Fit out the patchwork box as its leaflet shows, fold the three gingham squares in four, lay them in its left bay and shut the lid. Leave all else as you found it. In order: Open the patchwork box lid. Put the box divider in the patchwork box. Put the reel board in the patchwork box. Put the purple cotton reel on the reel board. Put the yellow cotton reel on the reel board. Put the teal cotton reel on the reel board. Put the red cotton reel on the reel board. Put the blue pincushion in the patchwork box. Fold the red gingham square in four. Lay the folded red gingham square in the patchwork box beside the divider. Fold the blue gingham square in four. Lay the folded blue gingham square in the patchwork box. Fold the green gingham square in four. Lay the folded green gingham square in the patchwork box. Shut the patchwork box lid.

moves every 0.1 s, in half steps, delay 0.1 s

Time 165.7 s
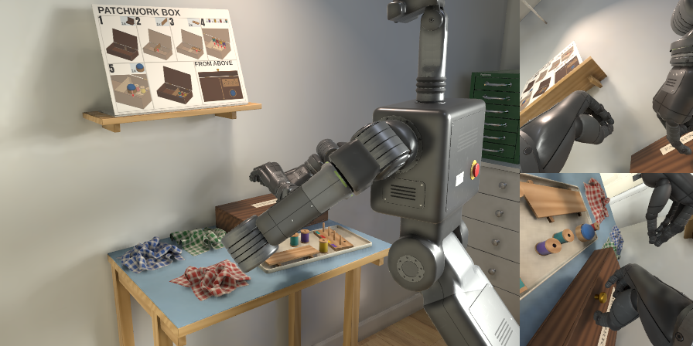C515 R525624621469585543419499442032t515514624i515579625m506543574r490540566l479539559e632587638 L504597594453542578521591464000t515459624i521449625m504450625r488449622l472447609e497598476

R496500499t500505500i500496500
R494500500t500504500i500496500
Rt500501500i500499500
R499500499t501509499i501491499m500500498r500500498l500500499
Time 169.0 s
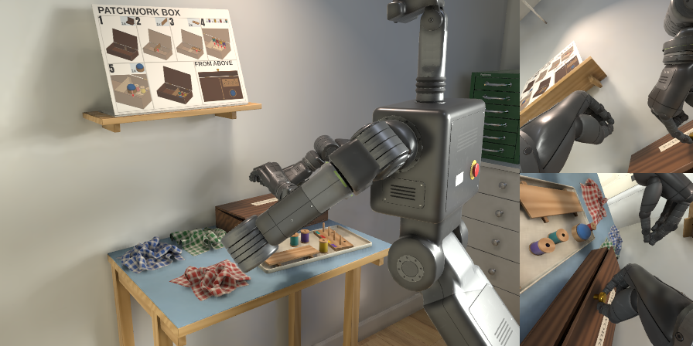C515 R523621622470586541419500442007t515531624i515560625m507545563r490542556l478541551e631585639 L504597594453542578521591464000t515459624i521449625m504451625r488449622l472447609e497598476

R500482503499500499500
R499484501499500499500
R500486500
hold
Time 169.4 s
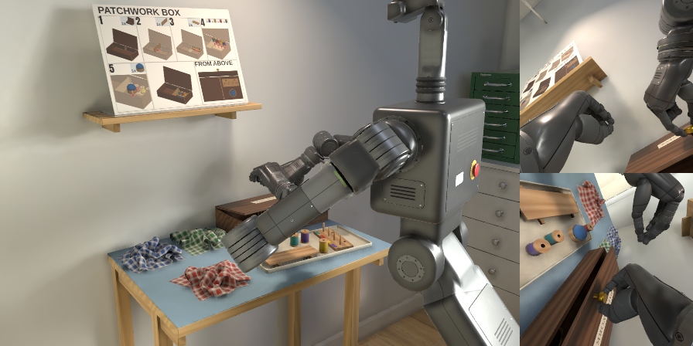C515 R523618623471587540419500442007t515531624i516560625m507545563r490542556l478541551e630583639 L504597594453542578521591464000t515459624i521449625m504451625r488449622l472447609e497598476

R501494499
hold
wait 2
R501492499
R501488501499500499500
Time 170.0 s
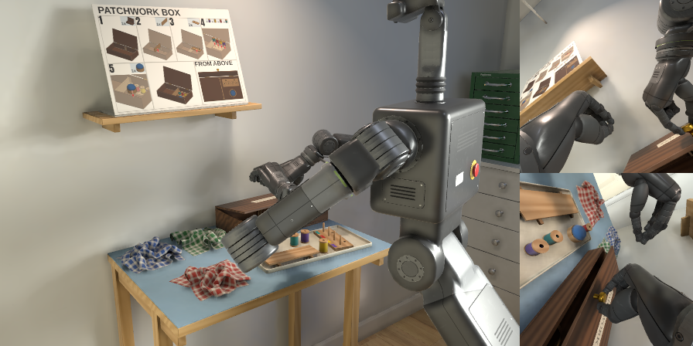C515 R523617623471587540419500442007t515531624i516560625m507545563r490542556l478541551e629583639 L504597594453542578521591464000t515459624i521449625m504451625r488449622l472447609e497598476

R499480504496500499500
R497472506496500499500
R495468509497500497500
R493468510496500496500
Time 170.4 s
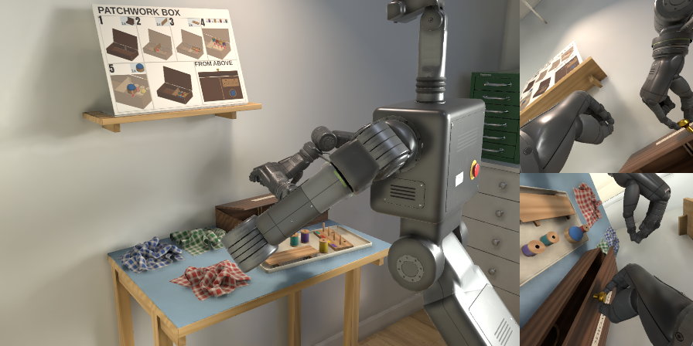C515 R522614624472588538419499442006t515531624i516560625m507545563r490542556l478541551e628582640 L504597594453542578521591464000t515459624i521449625m504451625r488449622l472447609e497598476

R492466512496500496500
R492466512496500496500
R491464513496500496500
R491464513494500497500
